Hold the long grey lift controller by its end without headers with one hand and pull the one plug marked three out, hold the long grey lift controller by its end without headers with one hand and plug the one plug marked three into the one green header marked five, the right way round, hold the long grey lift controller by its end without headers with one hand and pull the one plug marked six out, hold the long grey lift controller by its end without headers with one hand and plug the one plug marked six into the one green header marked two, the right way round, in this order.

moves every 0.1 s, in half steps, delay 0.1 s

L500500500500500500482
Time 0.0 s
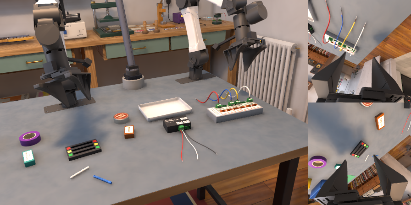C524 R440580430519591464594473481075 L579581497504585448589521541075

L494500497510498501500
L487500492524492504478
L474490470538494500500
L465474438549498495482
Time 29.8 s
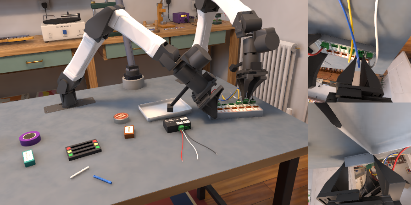C524 R547606458571570503497499600070 L577599464493591459600506498014

L538532586537492483500
L530530581543490480500
L525532575552490479500
L520536570556492478500
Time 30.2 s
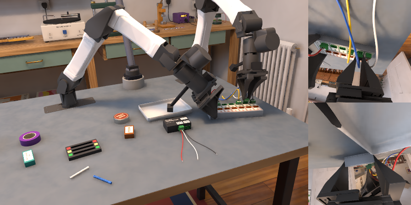C524 R547606458571570503497499600070 L578599465496592461600504498014

L512538567560492481500
L503540561557496486500
L494544556552498494500
L492544551
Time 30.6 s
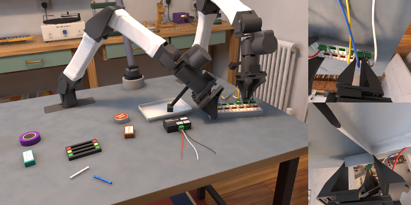C524 R547606458571570503497499600070 L577599465501596472600498499014

L493542547536498499500
hold
hold
hold
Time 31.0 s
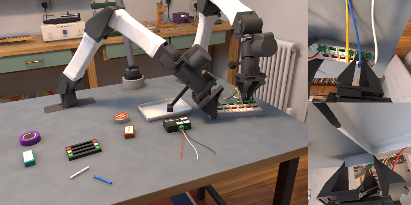C524 R547606458571570503497499600070 L577599465502597475600498498014

hold
L489560563534496517500
L480580578542494531500
L469594588547494537500
L463604598549494536500
L462604604550498520500
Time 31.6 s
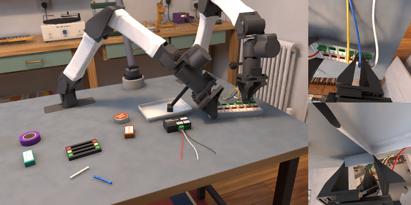C524 R547606458571570503497499600070 L577601465496597476600505500014

L464602606548500503500
L464600608549500499500
hold
L468598604553498508500
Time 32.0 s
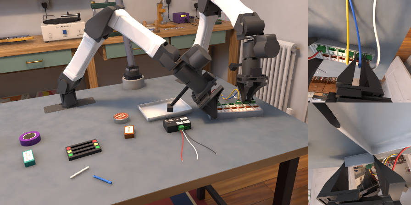C524 R547606458571570503497499600070 L576602466499597474600501499014

L466598604554496518500
L466600604
L467594598552496520500
L478564567537498512500
L492528529518500503500
L504492499501500496500
L516464476487500490500
L516458472485500490500
L516462476
L510478489495500495500
L504494501502498498500
L503498505
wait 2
L502496502500500500510
L500496498500500500507
hold
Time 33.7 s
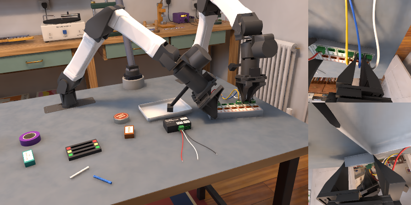C524 R547606458571570503497499600070 L577600465501596472600499499024

L498492500
L495472505502502500500
L490450513506502499500
L492434515512502500500
L501426510516500498500
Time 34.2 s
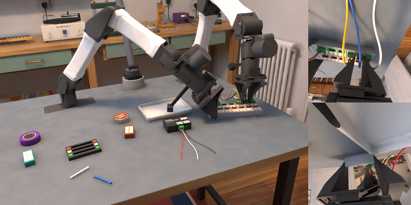C524 R547606458571570503497499600070 L576599465500597474600500499021

L533434499515500496500
L560458493511500494500
L558502492505502497500
L539538498498502500500
